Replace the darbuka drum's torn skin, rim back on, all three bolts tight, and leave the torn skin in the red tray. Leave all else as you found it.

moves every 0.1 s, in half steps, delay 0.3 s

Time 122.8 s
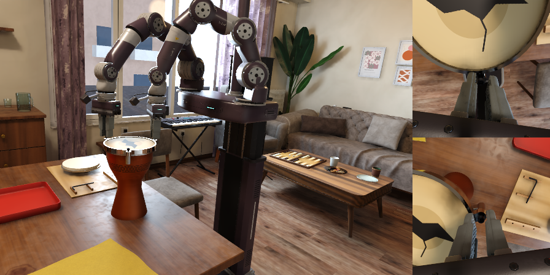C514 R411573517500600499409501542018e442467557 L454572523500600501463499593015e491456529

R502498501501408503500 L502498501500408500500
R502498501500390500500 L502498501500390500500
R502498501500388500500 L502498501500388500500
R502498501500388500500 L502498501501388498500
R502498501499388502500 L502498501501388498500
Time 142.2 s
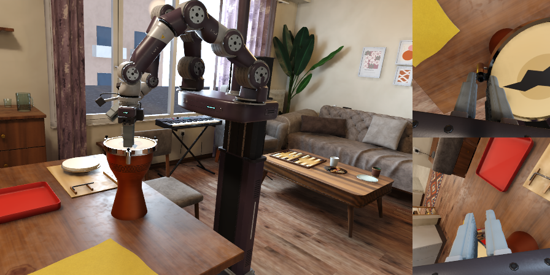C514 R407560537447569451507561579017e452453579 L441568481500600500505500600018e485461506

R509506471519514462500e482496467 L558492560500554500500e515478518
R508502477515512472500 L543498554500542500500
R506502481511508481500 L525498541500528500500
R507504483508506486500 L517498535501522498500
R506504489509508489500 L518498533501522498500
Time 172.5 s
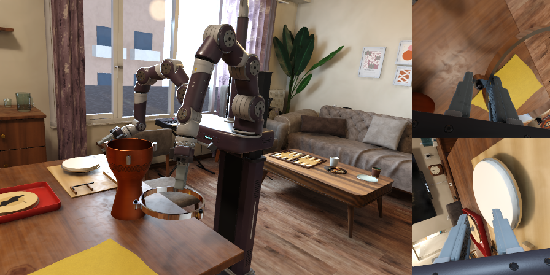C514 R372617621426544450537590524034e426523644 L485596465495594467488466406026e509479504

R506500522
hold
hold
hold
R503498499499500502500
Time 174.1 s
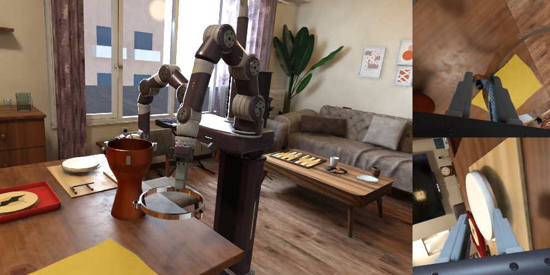C514 R373628620421534449529594519034e425540645 L485596465495594467488466407026e508479504

R488512477
R485506485
R489502491
R496502495
R499500497
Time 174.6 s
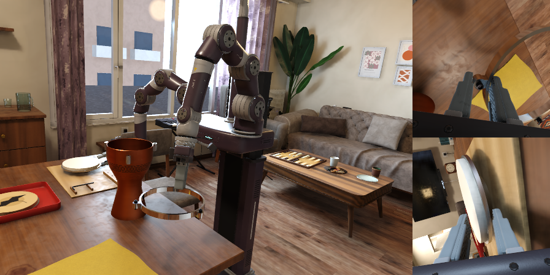C514 R370634611420530448525595516034e422548639 L485596465495594467488466407026e508479504

hold
hold
R502496501500500500466
hold
hold
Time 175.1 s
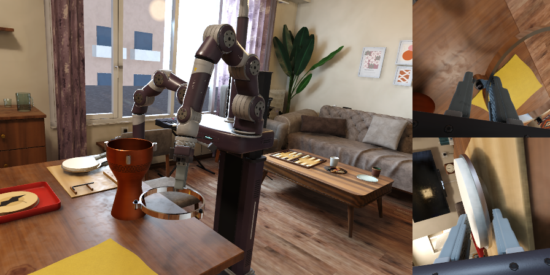C514 R368635610420530448526595516034e421549638 L485596465495594467488466407026e509479504

R503500499
hold
hold
R503496499 L503492499
R503486499e495482502 L503482499e500484500
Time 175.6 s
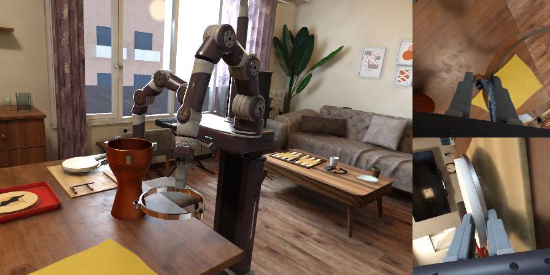C514 R368634610420529448525596515022e421549638 L485596465495594467488466407026e508479504

R503472499e495468502 L503468499e498470499
R502460501e497456501 L501456498e498458499
R502450501e498448499 L500446500e501450503
R502440501e498438499 L500436500e504442505
R503440499e498440499 L503440499e504444505
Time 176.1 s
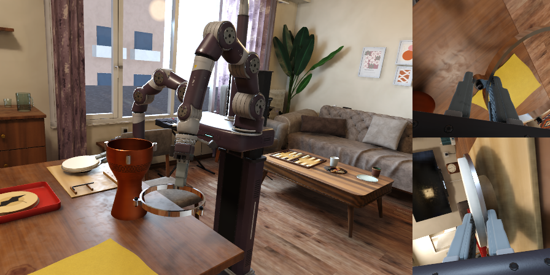C514 R368630610420529448525596515020e421543638 L485592465495594467489466407026e508473504

R503446499e500448500 L503446499e504450502
R503450499e500454500 L503450499e502454501
R502452501e500454500 L501450498e501454503
R502454501e500458500 L503454499e502458501
R502456501e500460500 L503456499e502458501
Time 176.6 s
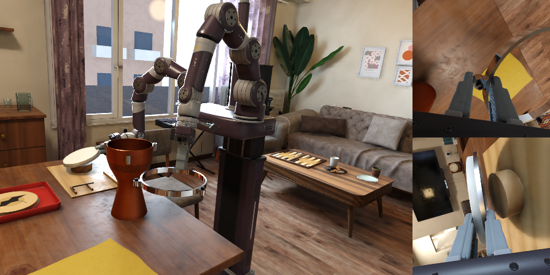C514 R368616610420530448526595516017e420528638 L485578465495594467489466406026e509459504

R503456499e500460500 L503456499e502458501
R503462499e500466500 L501460498e500464500
R503474499e500478500 L501472498e496474498
L503488499e496488498
Le499496502
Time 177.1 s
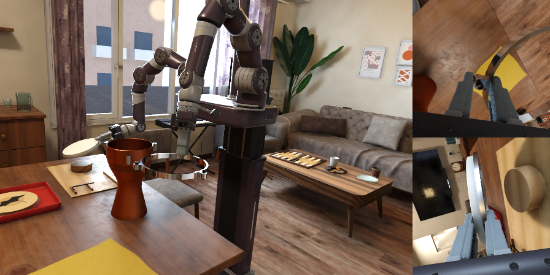C514 R368605610420530448526595516017e420518638 L485566465495594467488466407026e508448504

hold
hold
hold
R504494500
R507488495499498502500
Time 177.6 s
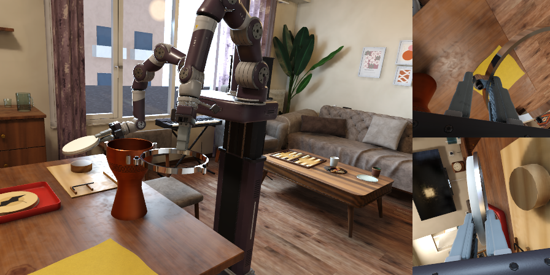C514 R368603610420530448526595516017e420517638 L485565465495594467488466407026e508447503

R511476488498496504500
R520458477495492504500
R528442465494486506500
R534426455493482508500
R541414447493480508500
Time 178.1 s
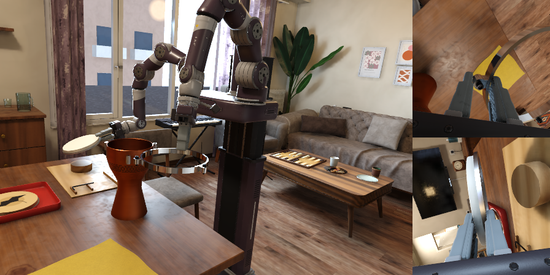C514 R369600608421529446524596516017e420513638 L485565465495594467488466407026e508447503

R542408445492478510500
R543408444491476511500
R545410443490476510500
R545412443491476509500
R550426439492474507500
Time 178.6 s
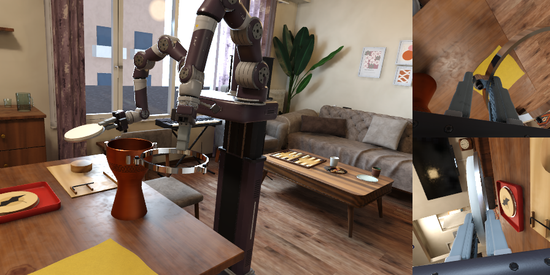C514 R379580596429522433516598514017e421496634 L485565465495594467488466407026e508447503

R556440432493474508500
R562460425494474506500
R566476418496472503500
R571488413497470501500
R573494413498468499500
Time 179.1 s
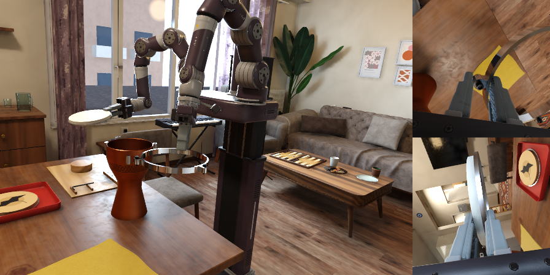C514 R391561579444513418507599511017e423484626 L485565465495594467488466407026e508447503

R576496412497468501500
R576494412497468501500
R575496414498468499500
R575496414500468500500
R578496413499468502500
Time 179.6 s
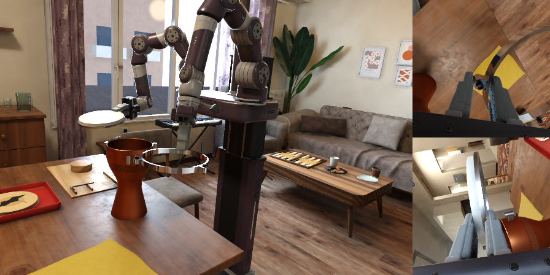C514 R409559556468511406504599511017e422483610 L485565464495594467488466407026e508447503

R576496416497470501500
R566496427498474499500
R556496440498478499500e513500432
R540496456498484499500 Le501500503
R525498475500490500500
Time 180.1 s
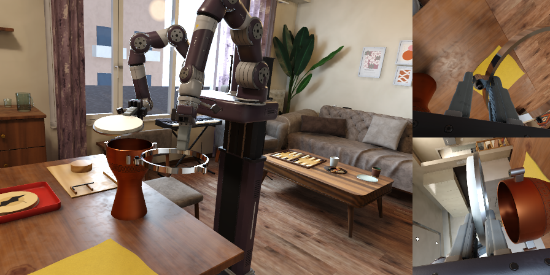C514 R428558534495511401502599511017e426483588 L485565464495594467488466407026e508447503

R513498489
hold
hold
hold
R502508501
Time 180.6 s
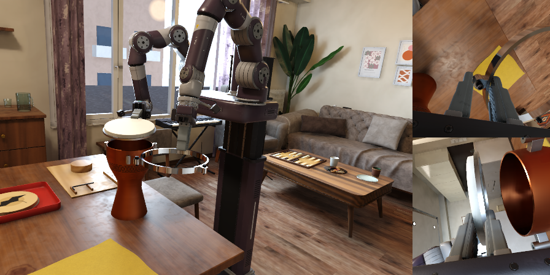C514 R436558525505511401501599511017e428483581 L485565464495594467488466407026e508447503

R502520501
R502536501
R500544500
R499540502500500500500
R501530503
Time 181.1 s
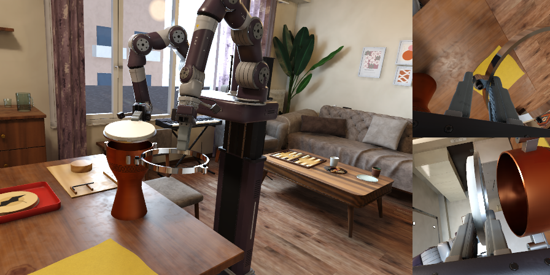C514 R436562525505511401501599511017e426488580 L485565464495594467489466407026e508447503

R503520504
R503510504
R501502507
R501498510
R501498510
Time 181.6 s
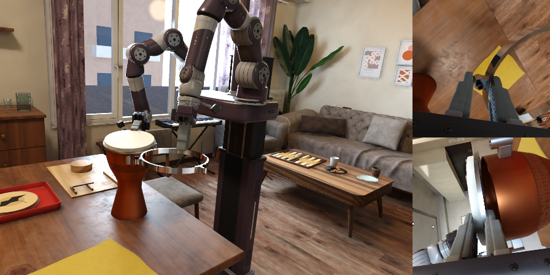C514 R435570525505511401501599511017e425495580 L485565464495594467488466407026e508447503

R501498510500500500510
R501498507500500500505
hold
hold
hold
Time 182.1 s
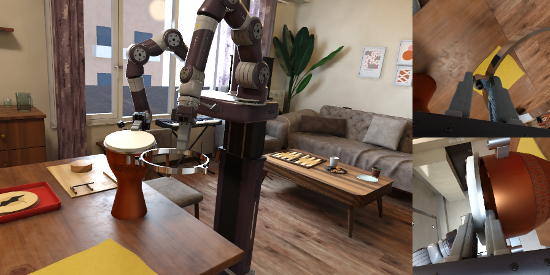C514 R435570527505511401501599511017e424496582 L485565464495594467489467406026e508447503

hold
R501498503500500500504
R502494505
R502492508
R500494512
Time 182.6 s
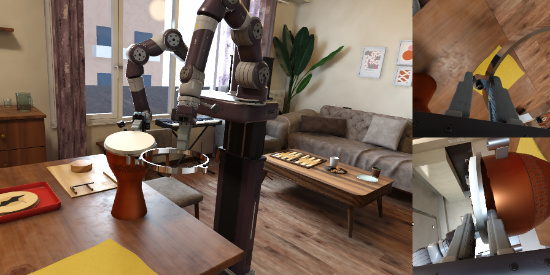C514 R435570527505511401501599511022e424495582 L485565465495594467488466407026e508447503

R500496512
R501498510
R503500506502498501507
R504506502509500500500
R501510498516500500506
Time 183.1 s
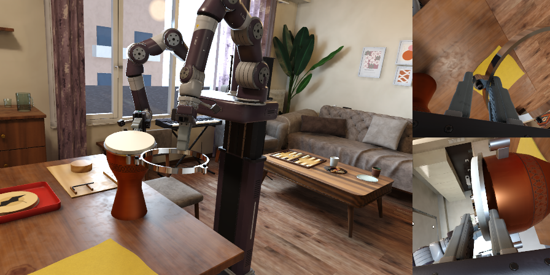C514 R435569530505511401501599511026e423495584 L485565464495594467488466407026e508447503

R502512496522500501500
R502514496527500501505 L501496503
R502516496529500502500 L493494508498504499500
R502516496529500502500 L485492519498508499500
R502516496527500501500 L470492534497516501500
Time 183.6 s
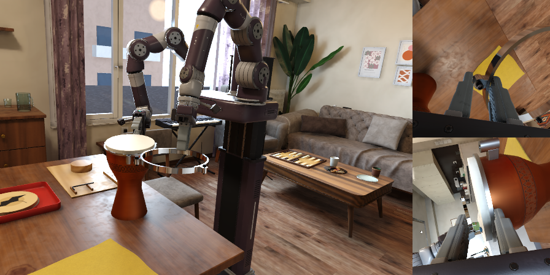C514 R435572529505526404501596526044e425489583 L485565465495594467489466407026e508447504

R501514498522500501500 L456490551497522501500
R500510504515500502500 L443488567498528499500
R500504512506500501503 L440490576500530500500
R500502516 L440492583500532500500
R502500517 L444494588499534502500
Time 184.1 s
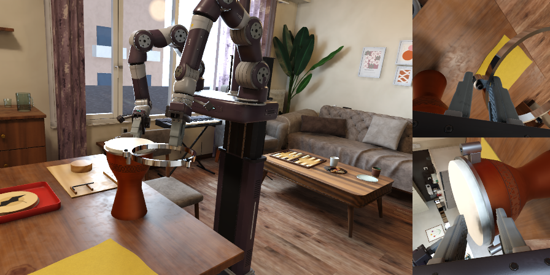C514 R435577528505546411499589546044e429481579 L475563475491594467473466410026e504445511

R503494520496498500500 L450496591499534502500
R502488526494498499500 L456498592499532502500
R499484538491500500500 L462502598500534500500
R499482547488500500500 L466504598502534501500
R500484541488500500500 L473506590502530501500
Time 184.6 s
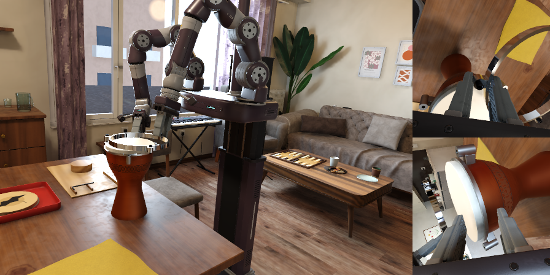C514 R435576533506545411499590545047e427481583 L460563498482594471448465422026e498445524

R502486529491500500500 L480504578499524502500
R502492513 L488504555499518502500
R503496504 L493500533501512503500
L499498513
hold
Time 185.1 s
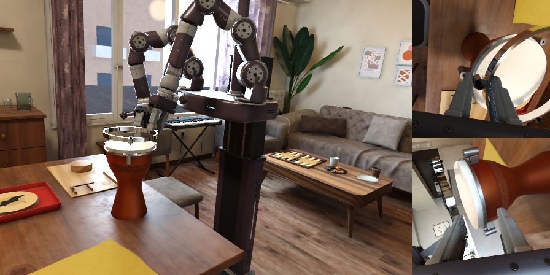C514 R435573542505537407499593537047e423482594 L453565520475594476430466438026e495447535

L502496501
hold
hold
hold
hold
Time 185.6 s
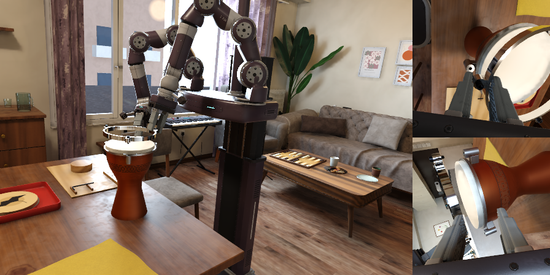C514 R435573542505537407499593537047e423482594 L452565522475594478428466439026e495447536

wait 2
L503500499
L503508499500500500500
L500514500501498498500
L500518500
L500520500500498500500
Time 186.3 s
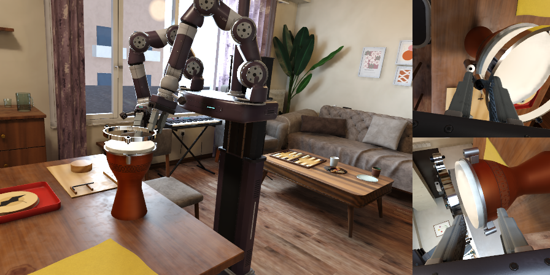C514 R435573542505537407499593537047e423482594 L452566522475594478428467439026e495448536

L503518499
L503516499
L503512499
L503510499
L502508501
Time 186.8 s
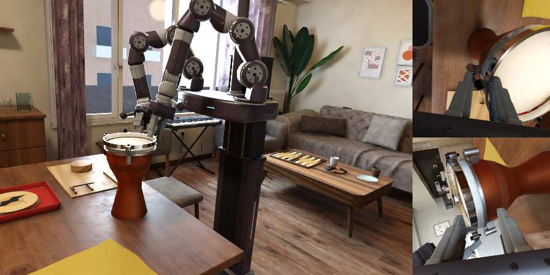C514 R434573542505537407499593537047e423482594 L452572522477595479429468437026e492453536

L500506500
L501502498
L501500498
hold
hold
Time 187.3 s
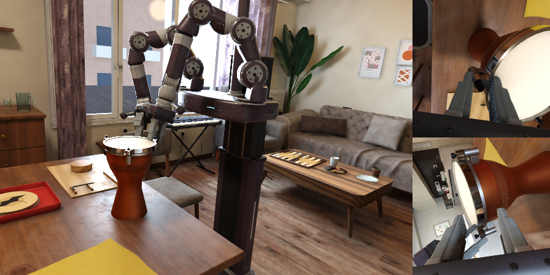C514 R435572542505537407499593537047e423482594 L452575522476595478429468437026e491456536

R496496498501504503500 L501500498500500500514
R489494499503508506470 L503498499
R479488497509512512500 L506490501502494501500
R471482498514518517500 L509478505503486504500
R463476500517524523500 L508472507508472507500
R459476500518526526500 L508472507510460510500
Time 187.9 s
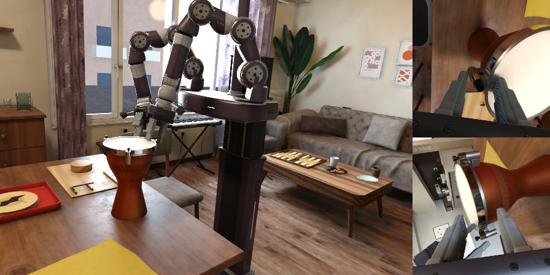C514 R432572542501539408498592539019e425479593 L452575522477595479429468437040e491455536

R473484499512518516500e514470475 L508484502508470507500
Re484490480 Le503496499
R498500499502502501500 L500500500500498500500
R498500499501502503500 L500500500500496500477
R482486499508512511500 L502496501505480503500
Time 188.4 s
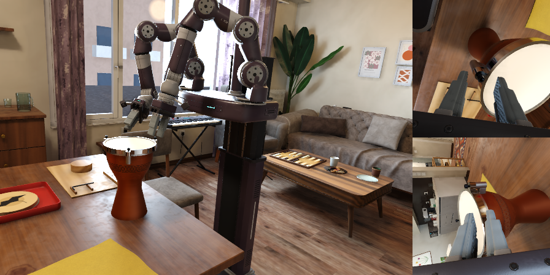C514 R424567542478549415491585551017e429470588 L454569523476595479448469420040e495451536

R465474501516522520500 L504494500511462506500
R456470501521528528500 L504494500518436510500
R455472498521528528500 L503494499524416511500
R454472497522526526500 L501494498525404512500
R459476496524520522500 L501494498524404511500
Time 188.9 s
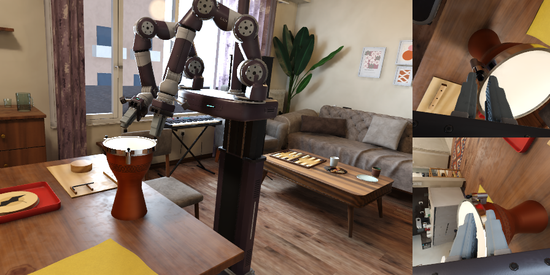C514 R418565542464552423489580559017e435465583 L453569523478595480466473410017e495451536

R471482491528512515500 L500494500522404510500
R484490484531502506500 L502494501523404508500
R497498476534490496500 L502494501521404507500
R505504471535482490500 L503494499519402506500
R508508470536478488500 L503492499518402505500
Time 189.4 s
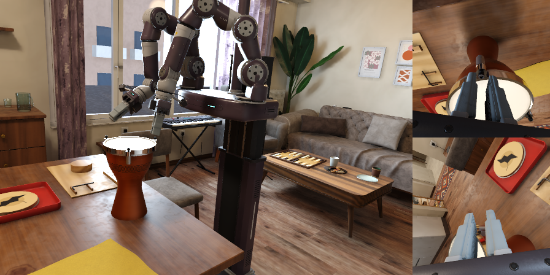C514 R407560540443559443486562577017e446456577 L453568523483597484551495414017e494449534

R508508470536476485500 L504494500518404505500
R508508468536474485500 L502494501516402504500
R509506471534474484500 L502494501515404502500
R510506474531476485500 L504494500513414501500
R509504475527478488500 L504494500511422501500
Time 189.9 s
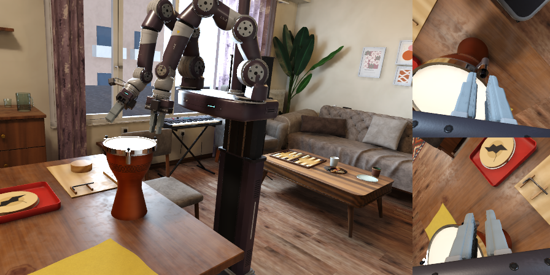C514 R408562532459580456475536590017e449450574 L454567523489599490599509488017e494449532

R505504482524482490500 L502496501507432499500
R504504489518486492500 L502496501505446498500
R508504486514488492500 L502496501505456498500
R508502486510488490500 L503496499504458500500
R507502488512488491500 L503496499504460500500
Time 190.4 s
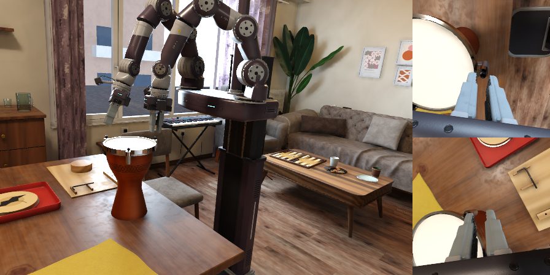C514 R409564526475593473460516590017e447450568 L454566523495600494581508558017e494450531

R506502485516484491500 L504496502505448498500
R508504477523478488500 L504496502506424497500
R507504474525476484500 L502494501506418497500
R506504476523476483500 L503494499505432496500
R507502483519480486500 L502496501504456497500
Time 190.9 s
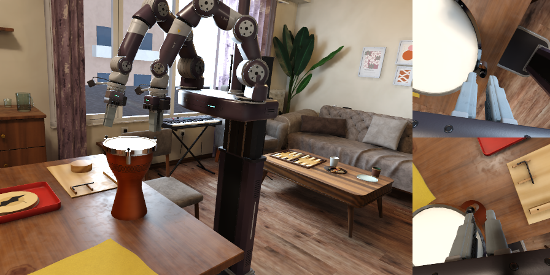C514 R410565522487598483449508586017e445453563 L454565523498600497547504588017e494450530

R506500489512488491500 L502498501501480498500
R505498496506494497500
R503498499
hold
hold
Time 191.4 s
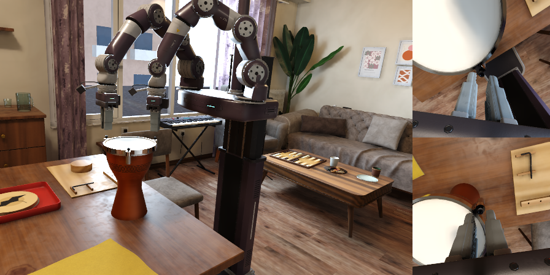C514 R411566517500600499436501577017e442460557 L454564523501600500505500600017e493450530

hold
hold
hold
L503500504
hold
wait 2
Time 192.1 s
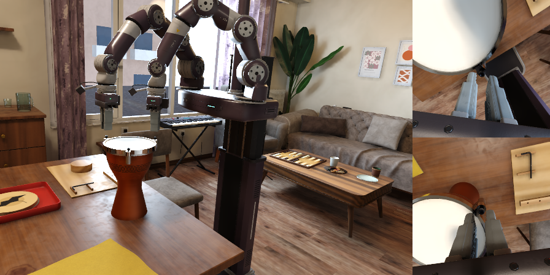C514 R411566517500600500436500576017e442460557 L454564523501600500505500600017e493450530

R502506501 L503506499
R502516501 L503516499
R502526501 L504526502502502501500
R500530500500498500500 L504530502
R502524501 L503524499
R504514502 L503514499499500502500
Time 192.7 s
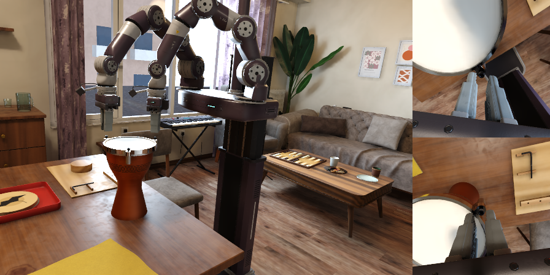C514 R411569517500600500436500577017e441462556 L454567523501600500506500600017e492452529

L502504501
hold
R502498501
R502498501500500500483 L502498501500500500483
hold
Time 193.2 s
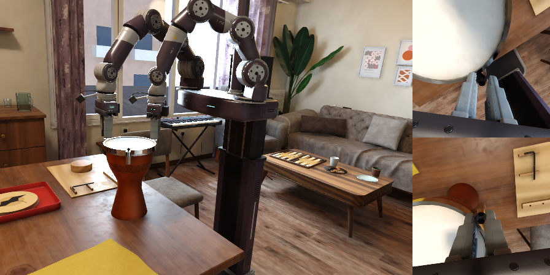C514 R411573517500600500435500576017e441464554 L454572523500600500506500600017e490454529

hold
hold
R502498501500508500500 L502500501500508500500
R502498501500546500500 L502500501500546500500
R500498500500588500500 L502500501499588502500
R500498500498608499500 L502500501499608502500
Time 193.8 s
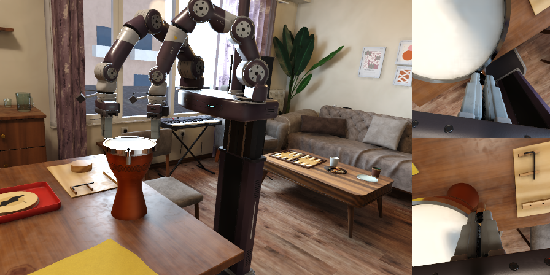C514 R411573517500600500435500576009e440464554 L455572523500600500507500600008e490454529

R500498500498612499500 L502500501500612500500
R500498500500614500500 L502500501500612500500
R500498500500614500500 L502500501500612500500
R500498500500612500500 L504500502500614500500
R500498500498614499500 L504500502500614500500
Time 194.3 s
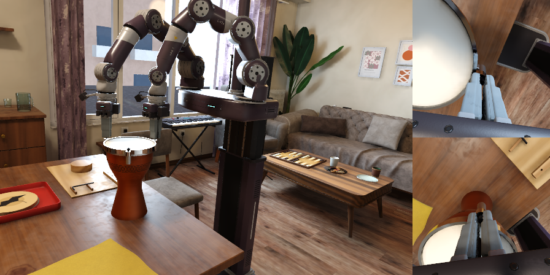C514 R411573517501600500514500599009e440464555 L454572523500600500579500561008e490454529

R502498501498614499500 L504500502500614500500
R502498501500612500500 L504500502500612500500
R502498501500614500500 L504500502500614500500
R502498501498614499500 L504500502500614500500
R502498501498614499500 L504500502500614500500
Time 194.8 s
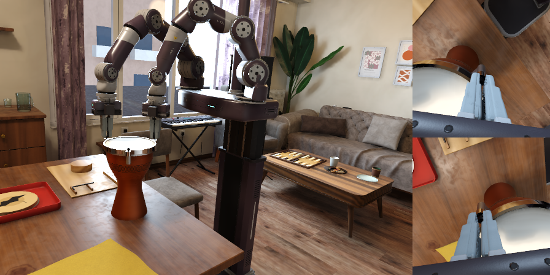C514 R411573517500600499593500537009e441464555 L454572523500600500593500462008e490455529

R502498501501614498500 L504500500500614500500
R502498501501612498500 L504500500500612500500
R502498501498614499500 L504500500500614500500
R502498501498612499500 L504500500499612502500
R502498501498614499500 L504500500499614502500
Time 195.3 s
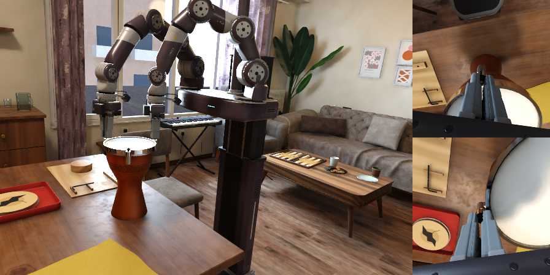C514 R411573517500600500579501438009e441465554 L454572523500600500514500401008e490455529

R502498501500614500500 L504500500498614499500
R502498501500614500500 L504500500498614499500
R502498501500614500500 L504500500499614502500
R503498499498614499500 L503500499499614502500
R503498499498614499500 L503500499500614500500
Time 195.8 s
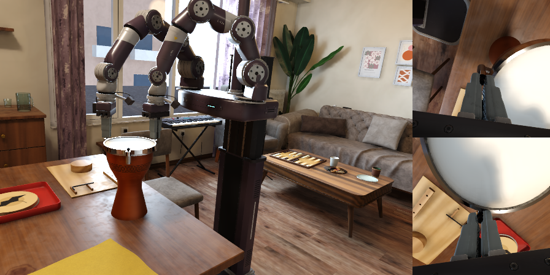C514 R411573517500600501487501401009e441465554 L454572523500600500422500438008e490455529

R503498499500612500500 L503500499500612500500
R503498499500612500500 L503500499499612502500
R501498498500614500500 L503500499499614502500
R501498498500614500500 L503500499499614502500
R500498500500606500500 L503500499500606500500
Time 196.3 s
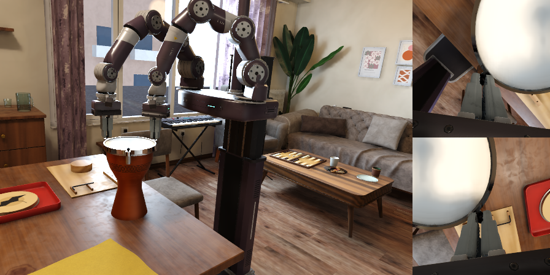C514 R411573517500600501408501461009e441465555 L454572523500600500407500536008e490455529

R502498501500566500500 L503500499500566500500
R502498501500526500500 L502500501500526500500
hold
hold
R502498501499454502510 L502498501500452500510
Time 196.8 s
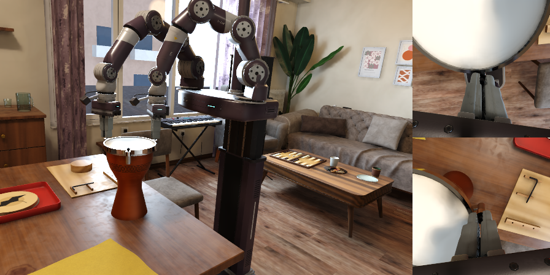C514 R411573517501600501409501541008e441465555 L455572523500600500463500593008e490455529

R502498501499408502500 L502498501500406500500
R502498501500388500500 L500498500500388500500
R502500501500386500500 L502500501500386500500
R502500501500386500500 L502500501500388500500
R504498502499386502500 L502498501500386500500
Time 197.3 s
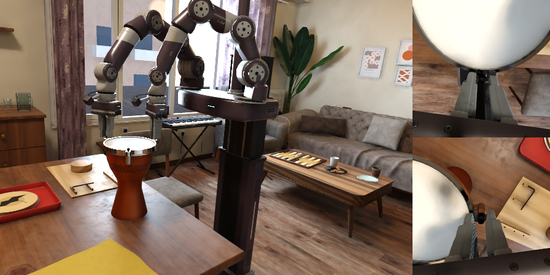C514 R411573517500600500400500500018e441465555 L455572523500600500428500569018e490455529

R504498502499388502500 L502498501500386500500
R502498501502388501500 L502498501500388500500
R500498500502386501500 L502498501500388500500
R502498501500386500500 L502498501501388498500
R502498501500386500500 L502498501501386498500
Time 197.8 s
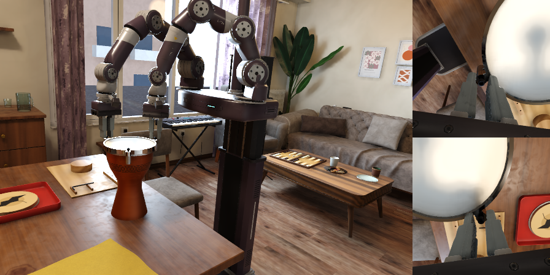C514 R411574517500600500450500413018e441465555 L454572523500600500404500472018e490455529

R502498501499388502500 L502498501500386500500
R502498501499388502500 L502498501500386500500
R502498501502386501500 L504500502501386498500
R502498501502388501500 L502500501501388498500
R502498501500386500500 L503498499500386500500
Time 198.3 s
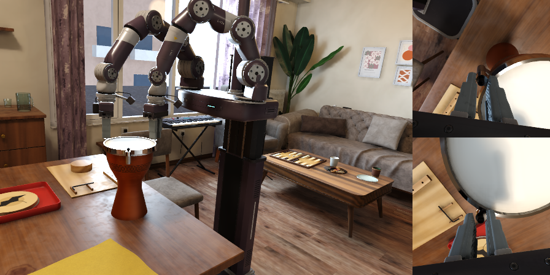C514 R411574517499600500550500413018e441465555 L454572523500600500475500403018e490455529

R502498501499386502500 L503498499500386500500
R504498502499386502500 L504498502500386500500
R504498502501386503500 L502498501500386500500
R502498501501386503500 L502498501500386500500
R503498499502388501500 L502500501501388498500
